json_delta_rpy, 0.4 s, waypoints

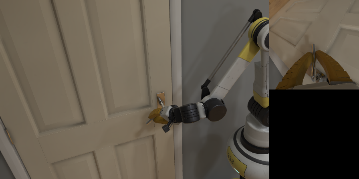R 487 -222 983, 36 -76 -54, 64 -23 74, 12. Camera 802 749 1849, -20 -80 -56, -95 31 -10

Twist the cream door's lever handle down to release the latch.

{"arm": {"position": {"x": 35.9, "y": 116.4, "z": 29.7}, "rotation": {"roll": -1.4, "pitch": -24.8, "yaw": -9.8}, "grip": 0.02}}
